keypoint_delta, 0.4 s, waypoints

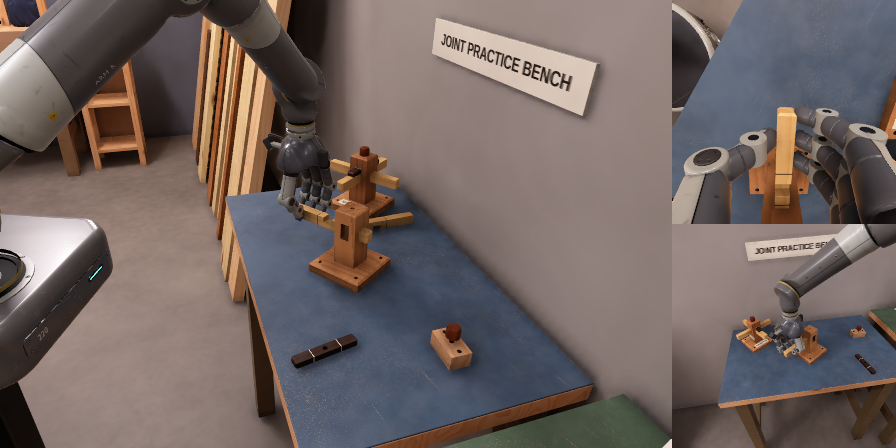R -60 523 980, 3 100 3, 60 -4 80, 14, tips 0 -18 174, 30 19 177, 0 20 177, -30 20 177. Camera 631, 1 50 87, 100 -2 0

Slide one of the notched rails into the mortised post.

R530501477509499511492500488t500518492i500488496m500489496r500489496
